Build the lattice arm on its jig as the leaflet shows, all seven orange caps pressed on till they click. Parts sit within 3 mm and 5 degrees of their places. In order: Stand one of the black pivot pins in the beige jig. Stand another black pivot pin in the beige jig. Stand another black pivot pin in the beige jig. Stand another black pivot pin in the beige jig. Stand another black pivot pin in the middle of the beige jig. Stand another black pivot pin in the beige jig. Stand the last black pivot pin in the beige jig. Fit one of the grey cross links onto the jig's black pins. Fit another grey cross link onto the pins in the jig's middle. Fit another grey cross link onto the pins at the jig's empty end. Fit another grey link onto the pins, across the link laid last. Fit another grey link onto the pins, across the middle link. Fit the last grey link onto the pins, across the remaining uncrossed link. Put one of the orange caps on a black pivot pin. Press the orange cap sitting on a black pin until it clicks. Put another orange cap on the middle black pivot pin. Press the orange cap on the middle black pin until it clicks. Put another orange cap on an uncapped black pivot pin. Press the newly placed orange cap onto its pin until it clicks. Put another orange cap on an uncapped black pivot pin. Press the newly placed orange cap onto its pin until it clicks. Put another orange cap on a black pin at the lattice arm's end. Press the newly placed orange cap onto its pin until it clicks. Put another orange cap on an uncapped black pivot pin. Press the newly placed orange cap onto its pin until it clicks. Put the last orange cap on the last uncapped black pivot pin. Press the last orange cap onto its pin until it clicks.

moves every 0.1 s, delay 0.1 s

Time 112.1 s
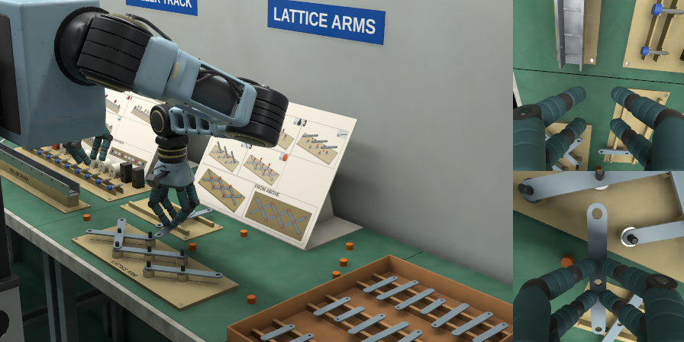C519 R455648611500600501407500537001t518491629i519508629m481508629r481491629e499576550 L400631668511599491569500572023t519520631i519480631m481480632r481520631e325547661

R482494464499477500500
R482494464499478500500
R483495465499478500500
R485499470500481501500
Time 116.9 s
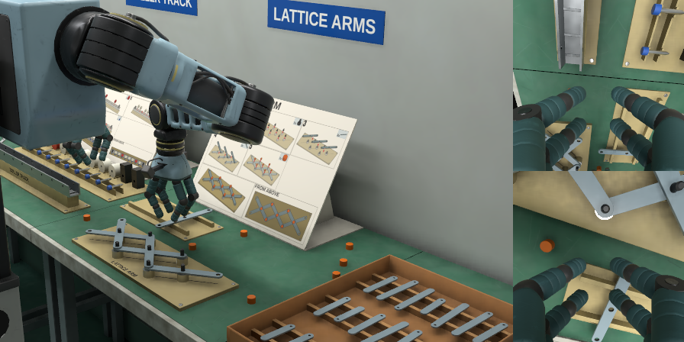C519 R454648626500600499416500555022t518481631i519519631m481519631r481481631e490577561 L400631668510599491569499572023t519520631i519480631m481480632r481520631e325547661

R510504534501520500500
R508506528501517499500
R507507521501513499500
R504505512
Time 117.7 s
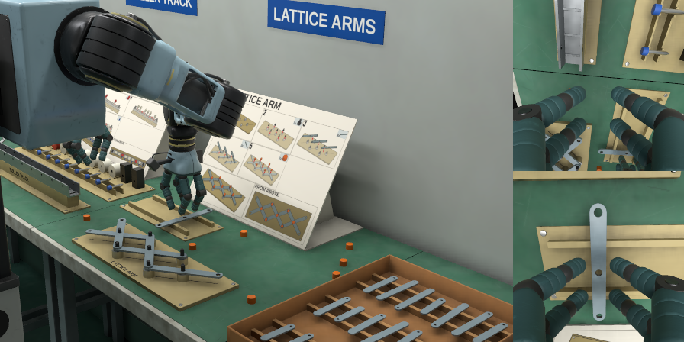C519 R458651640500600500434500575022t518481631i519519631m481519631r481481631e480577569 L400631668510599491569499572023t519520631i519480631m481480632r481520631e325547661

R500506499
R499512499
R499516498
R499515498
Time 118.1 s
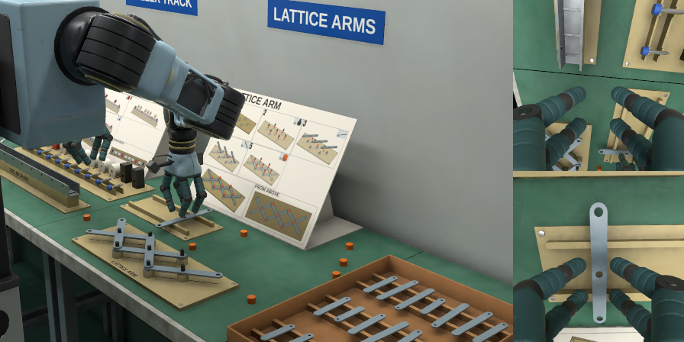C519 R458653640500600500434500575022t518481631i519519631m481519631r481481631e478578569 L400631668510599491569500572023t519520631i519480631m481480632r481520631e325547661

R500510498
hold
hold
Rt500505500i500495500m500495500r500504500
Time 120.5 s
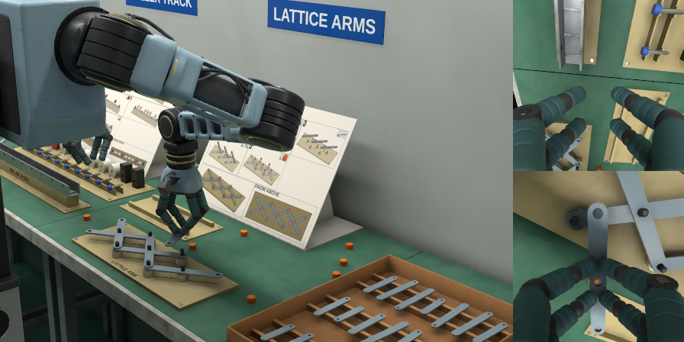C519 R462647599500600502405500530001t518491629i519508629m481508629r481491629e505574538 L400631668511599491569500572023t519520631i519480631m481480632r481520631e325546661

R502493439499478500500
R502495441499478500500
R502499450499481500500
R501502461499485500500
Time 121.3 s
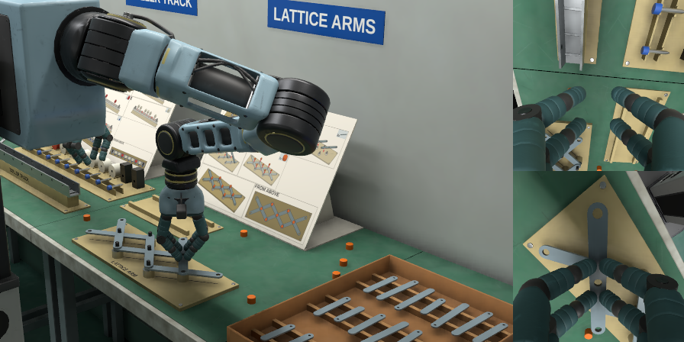C519 R464646568500600501401500490001t518491629i519508629m481508629r481491629e511566512 L401631668510599491569499572023t519520631i519480631m481480632r481520631e326547661

hold
R499502499500499500500
R499505499
R499507499
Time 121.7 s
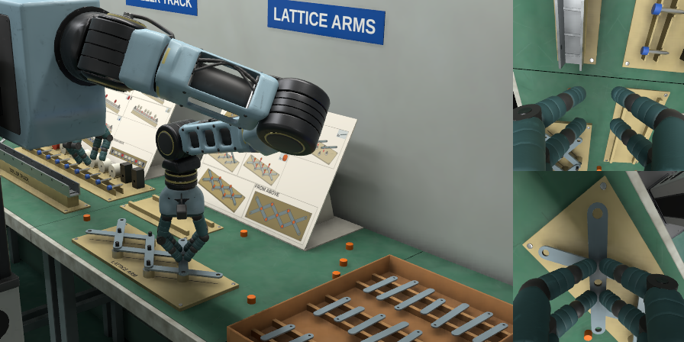C519 R464647568500600500401500489001t518491629i519508629m481508629r481491629e511567513 L401631668510599491569499572023t519520631i519480631m481480632r481520631e326547661

R499507499500499500500
R500506499
R500506499
R500506499
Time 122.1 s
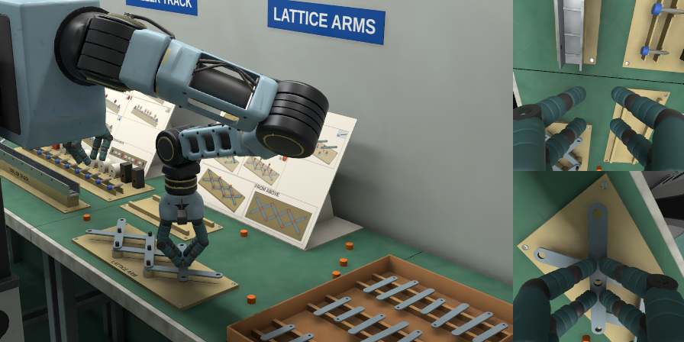C519 R464649568500600500401500488001t518491629i519508629m481508629r481491629e511567513 L401631668510599491569499572023t519520631i519480631m481480632r481520631e326547661

R499507499
R499507499
R500507499
R500506499
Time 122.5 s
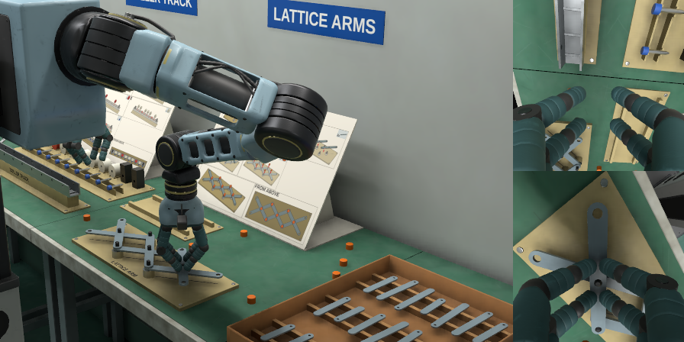C519 R464652568500600500401500488001t518491629i519508629m481508629r481491629e510569514 L401631668510599491569499572023t519520631i519480631m481480632r481520631e326547661

hold
hold
hold
R500501499m500476485
Rt500510495i500482490m500482490r500517491
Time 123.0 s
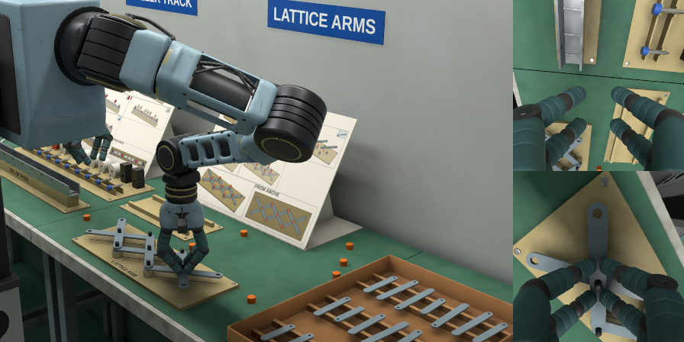C519 R464653568500600500401500488001t518491629i519508629m481508629r481491629e510569514 L401631668510599491569499572023t519520631i519480631m481480632r481520631e326547661

Rt500499500i500497498m500497498r500503498
Rt500491502i500509502m500510501r500491502
R499499499t500489502i500512502m500512502r500489502
R500497499t500488503i500513503m500514503r500487503
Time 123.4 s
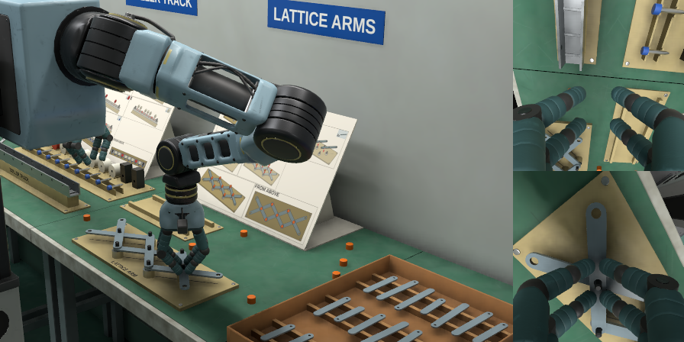C519 R464653568500600500401500488007t518487630i519510629m481511629r481488629e510569514 L400631668510599491569499572023t519520631i519480631m481480632r481520631e326547661

R500487499t500494501i500507501m500507501r500493501
R502479502t500499500r500498500
R510481517500503500500
R519489534499506500500i500499500m500499500
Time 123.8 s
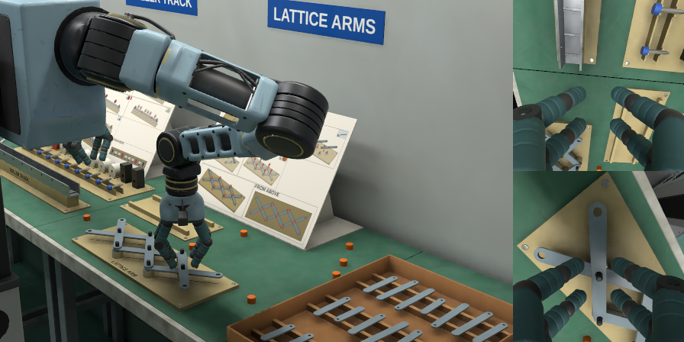C519 R465648569500600500401500488025t518479631i519520631m481520631r481480631e511568513 L401631668510599491569499572023t519520631i519480631m481480632r481520631e326547661

R527498547499509500500t500505498i500493498m500493498r500506498e503497533
R530503552500509500500t501500500i500499500m500499500r500500501
R531505553500509500500t500506499i500491498m500491498r500508498
R530505552500509500500t500498501i500502501m500502501r500498501
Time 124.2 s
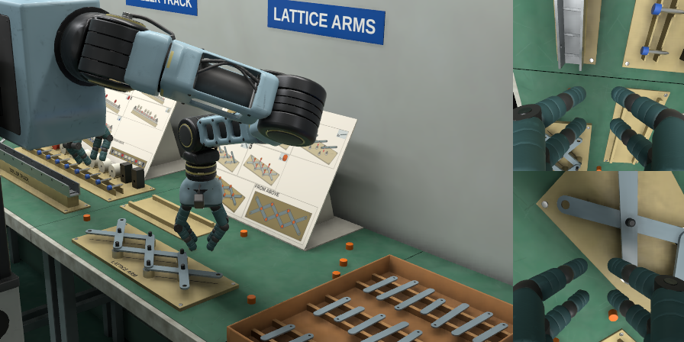C519 R474648586500600499400500499019t519482630i519517630m481517630r481482630e511567523 L401631668510599491569500572023t519520631i519480631m481480632r481520631e326547661

R530506552501510500500t500499501i500503501r500499501
R530506552501509499500
R530507552501509499500
R529508550500509499500r500499500
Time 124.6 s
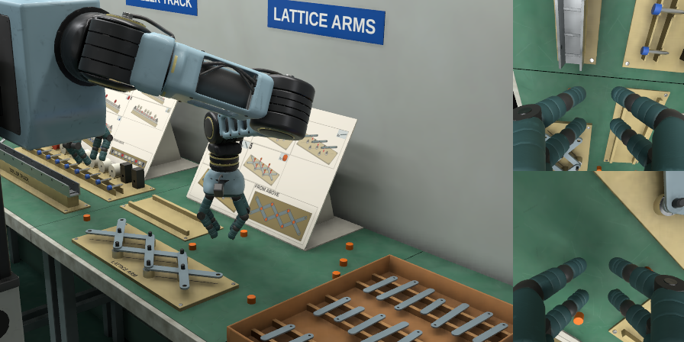C519 R485650608499600498401499511022t519481631i519519631m481518631r481481631e507569540 L400631668510599491569499572023t519520631i519480631m481480632r481520631e325547661

R524510541501508499500
R518510530501506499500
R511507516
R505504506
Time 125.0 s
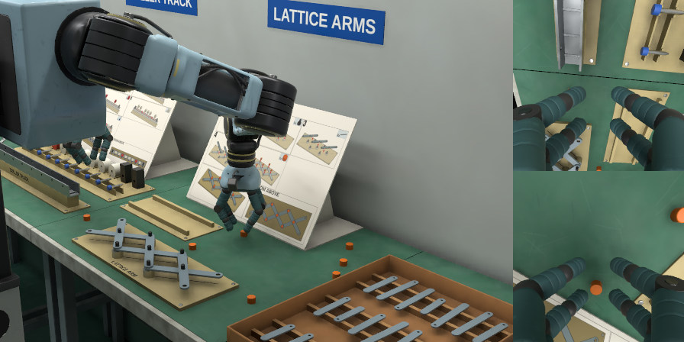C519 R491653621499600497402499519022t519481631i519519631m481519631r481481631e502571549 L400631668510599491569500572023t519520631i519480631m481480632r481520631e325547661

hold
hold
hold
R500505498
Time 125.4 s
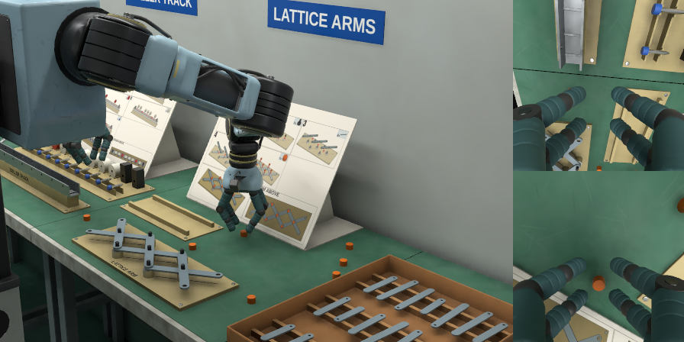C519 R492654622499600498402500520022t519481631i519519631m481519631r481481631e500572551 L400631668510599491569499572023t519520631i519480631m481480632r481520631e325547661

R500511498
R500515499
R499515499
R499510499e496502504
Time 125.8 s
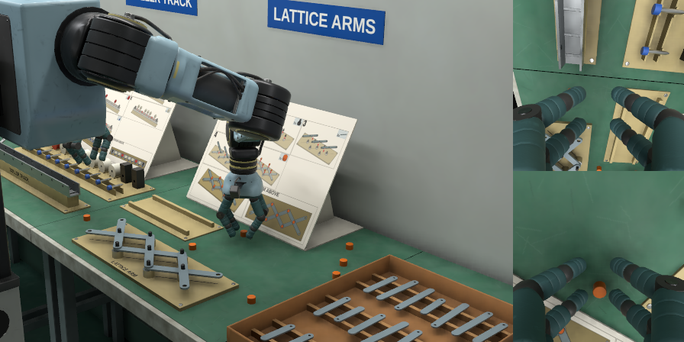C519 R492658622499600498402500520022t519481631i519519631m481519631r481481631e499573551 L400631668510599491569499572023t519520631i519480631m481480632r481520631e325547661

hold
hold
Rt500505500i500495500m500495500r500505500
hold
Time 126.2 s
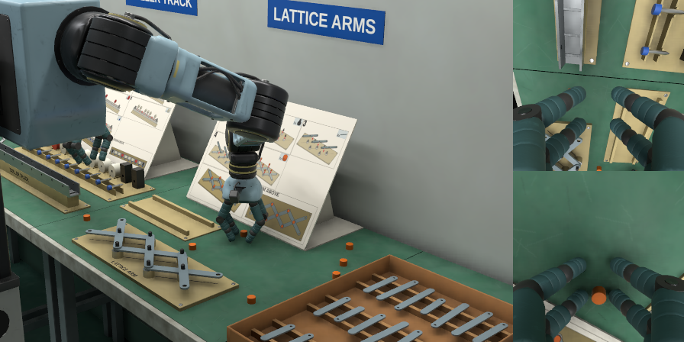C519 R492660622500600498402500520022t519481631i519519631m481519631r481481631e498574552 L400631668510599491569499572023t519520631i519480631m481480632r481520631e325546661

Rt500506500i500495500
Rt500506500i500495500m500495500r500505500
Rt500506500i500495500m500499500r500501500
Rt500506500i500495500m500501500r500500499
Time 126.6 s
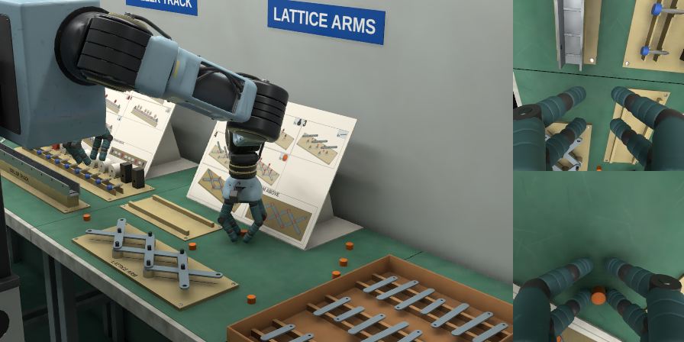C519 R492660622500600498402500520009t519488631i519513631m481514631r481485631e498574552 L400631668510599491569499572023t519520631i519480631m481480632r481520631e325546661

Rt500506500i500495500m500501500r500500499
Rt500505500i500495500
Ri500495500
Rt500502499i500497499m500496499r500503500
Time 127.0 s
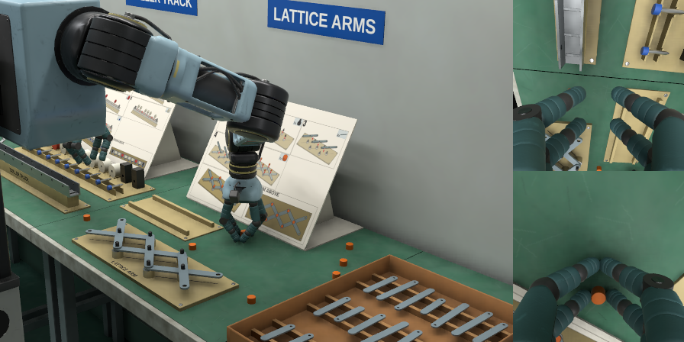C519 R492660622500600498402500520000t519494632i519508632m481515631r481484631e499574552 L400631668510599491569499572023t519520631i519480631m481480632r481520631e325546661

R499499498t500505497i500493496m500491497r500508498
R494492496t500508496i500488494m500486495r500512496
R487485493t500508496i500488494m500486495r500513495
R472481487m500487495r500512495
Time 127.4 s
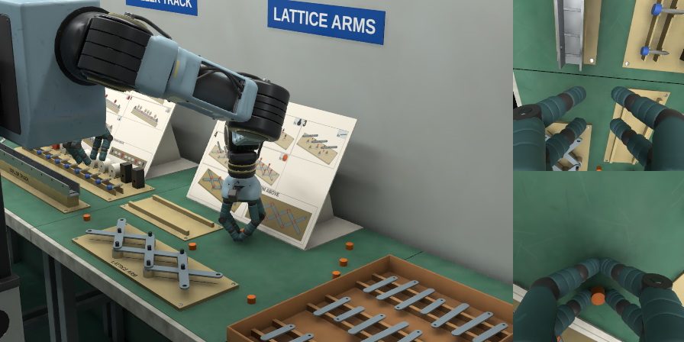C519 R491658621500600498402500520000t519495631i519507631m481513631r481486631e499574552 L401631668510599491569500572023t519520631i519480631m481480632r481520631e325547661

R460482481
R451486477
R447489476e503499494
R445491476e501500498
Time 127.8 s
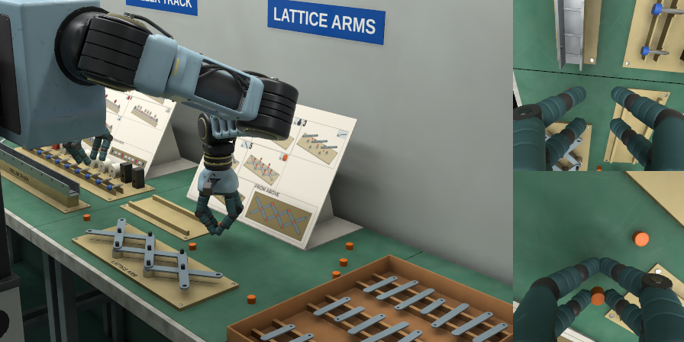C519 R477653614500600499402500520000t519496631i519507631m481513631r481486631e502572547 L400631668510599491569500572023t519520631i519480631m481480632r481520631e325546661

R445491475t500502499i500497498m500496498r500503498
R445491475t500501499
R445491475i500497498r500504499
R445491475
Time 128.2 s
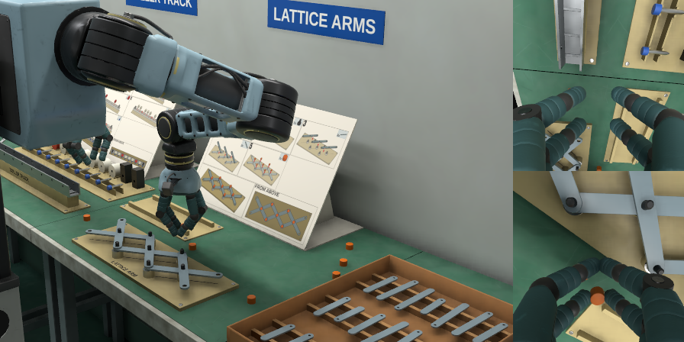C519 R457649605500600499402501520000t519495631i519508631m481513631r481485630e502573547 L400631668510599491569500572023t519520631i519480631m481480632r481520631e325547661

R445491475i500497499
R446492475
R448494476m500496499
R456497480
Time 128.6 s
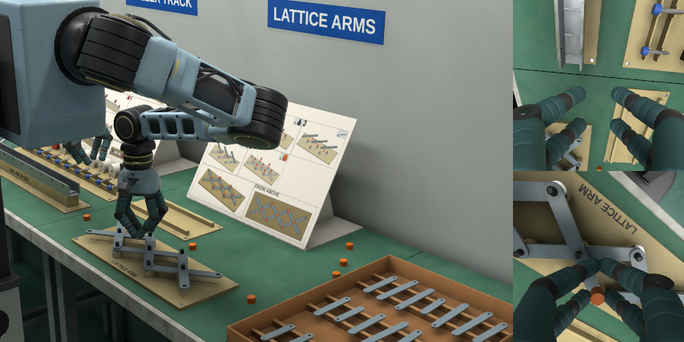C519 R436646594500600499402500520000t519495630i519508631m481513631r481485631e497578551 L400631668510599491569500572023t519520631i519480631m481480632r481520631e325547661

R467501485
R481502490
hold
hold
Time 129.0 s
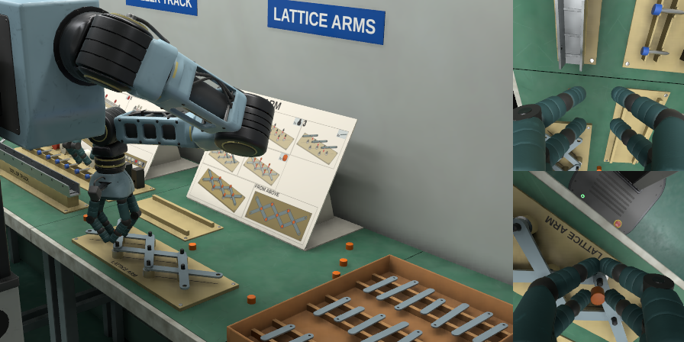C519 R427647590500600499402500520000t519495630i519508631m481513631r481485631e493581553 L400631668510599491569499572023t519520631i519480631m481480632r481520631e326547661

hold
R500500499
R500502499
R499504500
R499506500
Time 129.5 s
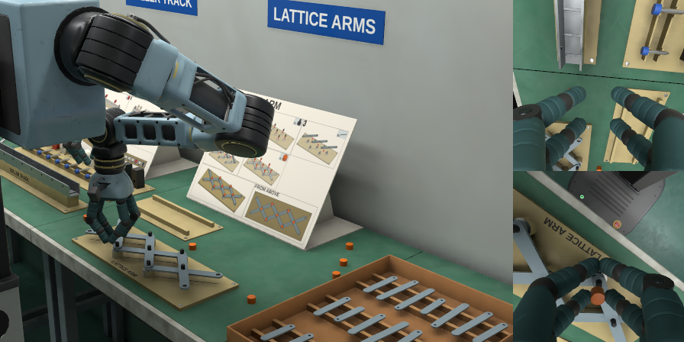C519 R427647590500600499402500520000t519495630i519508631m481513631r481485631e493581553 L400631668510599491569499572023t519520631i519480631m481480632r481520631e326547661

R499507500
R500507499
R500506499
R500506499
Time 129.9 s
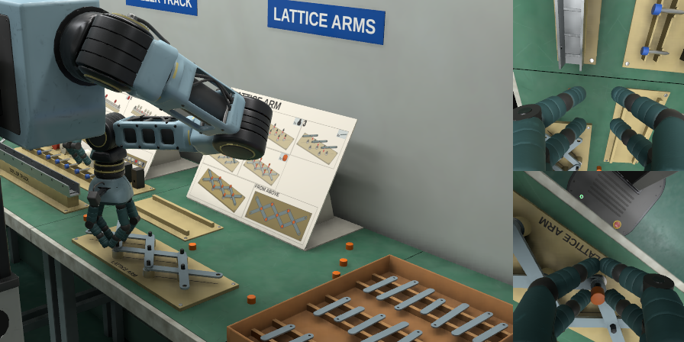C519 R427650591500600499402500520000t519495630i519508631m481513631r481485631e492582553 L400631668510599491569500572023t519520631i519480631m481480632r481520631e326547661

R500506499
R500505498
R499502498500500501500
hold
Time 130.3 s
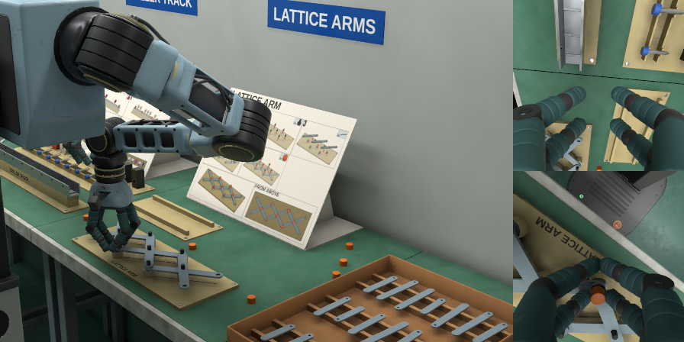C519 R427652591500600498402500519000t519495630i519508631m481513631r481485631e492583553 L400631668510599491569499572023t519520631i519480631m481480632r481520631e326547661

R500500499
hold
hold
hold
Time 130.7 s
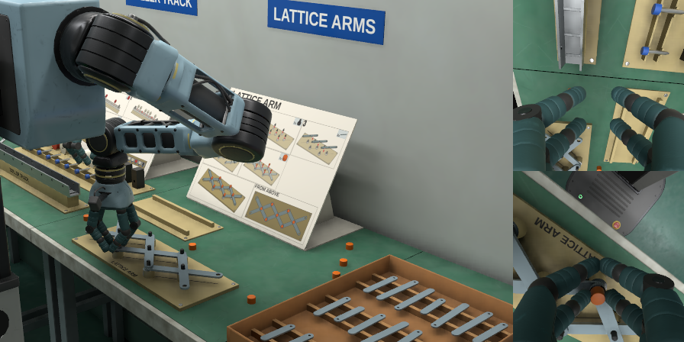C519 R427652591499600498402499519000t519495630i519508631m481513631r481485631e492583553 L400631668510599491569499572023t519520631i519480631m481480632r481520631e326547661

hold
R500501499t500498500i500500499m500498499r500502499
Rt500491500i500506500m500502499r500499499
Rt500488501i500509501m500504500r500498500
R500499498i500509501m500504500r500498500
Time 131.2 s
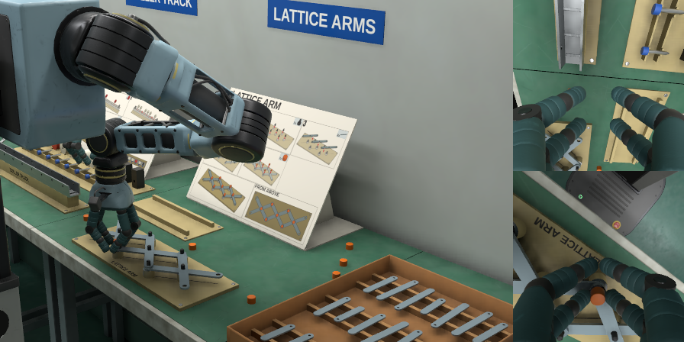C519 R427652591499600498402499520008t519488631i519512631m481515631r481484631e492583553 L400631668510599491569499572023t519520631i519480631m481480632r481520631e326547661

R500497498
R500493498t500498500
R501490498t500506500i500495500m500496500r500504500
R501491498t500506500e503494503
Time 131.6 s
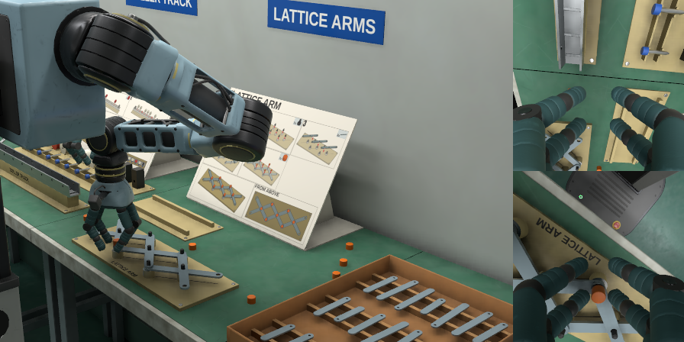C519 R427651590499600498402499519019t519483631i519517631m481518631r481483631e492582553 L400631668510599491569500572023t519520631i519480631m481480632r481520631e326547661

Rt500506500
R500498499t500506500i500494500m500496500r500504500
Rt500506500i500495500m500496500r500504500
Rt500506500i500495500m500496500r500504500
